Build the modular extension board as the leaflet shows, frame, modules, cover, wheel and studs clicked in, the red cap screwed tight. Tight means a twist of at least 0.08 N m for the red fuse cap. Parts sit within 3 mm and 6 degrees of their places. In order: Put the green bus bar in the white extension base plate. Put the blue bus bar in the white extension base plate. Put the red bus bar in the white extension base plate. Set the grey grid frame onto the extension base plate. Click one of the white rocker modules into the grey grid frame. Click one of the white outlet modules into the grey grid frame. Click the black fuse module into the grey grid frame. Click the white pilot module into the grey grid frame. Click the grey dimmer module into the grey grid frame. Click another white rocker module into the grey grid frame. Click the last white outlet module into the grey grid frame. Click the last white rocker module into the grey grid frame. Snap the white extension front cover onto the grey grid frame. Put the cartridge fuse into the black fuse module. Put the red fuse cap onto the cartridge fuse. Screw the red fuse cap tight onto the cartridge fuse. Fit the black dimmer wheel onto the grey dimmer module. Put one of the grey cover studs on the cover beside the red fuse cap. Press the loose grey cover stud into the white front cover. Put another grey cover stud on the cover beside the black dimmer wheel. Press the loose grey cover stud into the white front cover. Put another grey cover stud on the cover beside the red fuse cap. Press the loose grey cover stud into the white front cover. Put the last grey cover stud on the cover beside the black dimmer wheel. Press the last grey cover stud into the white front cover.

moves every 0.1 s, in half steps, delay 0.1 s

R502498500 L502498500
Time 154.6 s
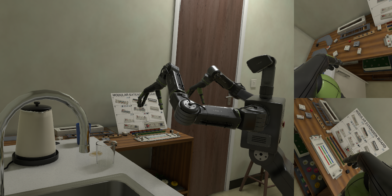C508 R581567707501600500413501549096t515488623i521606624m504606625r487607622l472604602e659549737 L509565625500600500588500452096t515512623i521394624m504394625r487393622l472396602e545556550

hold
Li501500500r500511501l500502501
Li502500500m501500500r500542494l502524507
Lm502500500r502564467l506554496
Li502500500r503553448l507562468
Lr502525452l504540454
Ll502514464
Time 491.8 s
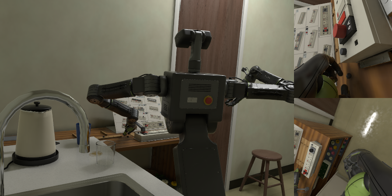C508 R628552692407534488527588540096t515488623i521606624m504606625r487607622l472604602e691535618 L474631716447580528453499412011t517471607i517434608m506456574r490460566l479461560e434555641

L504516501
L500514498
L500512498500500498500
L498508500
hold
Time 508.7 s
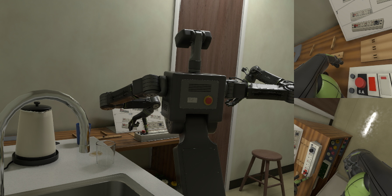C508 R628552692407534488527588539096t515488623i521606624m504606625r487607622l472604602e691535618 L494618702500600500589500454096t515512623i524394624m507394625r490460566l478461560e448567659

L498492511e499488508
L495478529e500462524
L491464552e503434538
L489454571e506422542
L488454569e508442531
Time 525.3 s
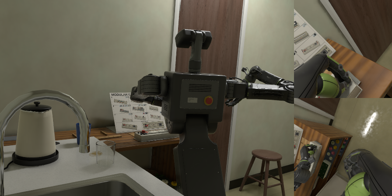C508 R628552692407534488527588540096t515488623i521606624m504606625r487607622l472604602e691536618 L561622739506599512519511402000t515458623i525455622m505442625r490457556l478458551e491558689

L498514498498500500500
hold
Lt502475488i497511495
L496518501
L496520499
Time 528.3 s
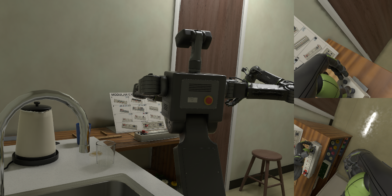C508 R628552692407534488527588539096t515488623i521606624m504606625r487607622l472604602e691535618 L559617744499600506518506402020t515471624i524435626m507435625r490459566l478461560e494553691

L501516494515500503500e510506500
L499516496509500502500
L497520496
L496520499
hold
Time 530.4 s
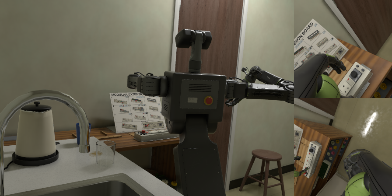C508 R628552692407534488527588539096t515488623i521606624m504606625r487607622l472604602e691536618 L556587721500600500519501402060t515491624i524416626m506416625r490459566l478461560e484539691

hold
hold
hold
hold
hold
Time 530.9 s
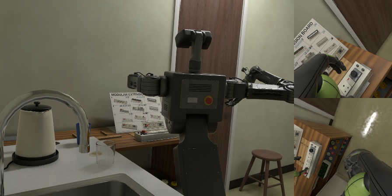C508 R628552692407534488527588539096t515488623i521606624m504606625r487607622l472604602e691535618 L556587721500600500519500402060t515491624i524416626m506416625r490459566l478461560e484539691

hold
hold
hold
hold
hold
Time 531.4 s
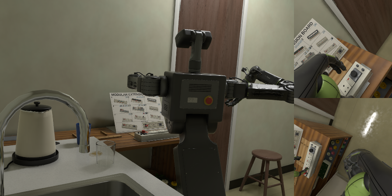C508 R628552692407534488527588539096t515488623i521606624m504606625r487607622l472604602e691535618 L556587721500600500519500402060t515491624i524416626m506416625r490459566l478461560e484539691

done
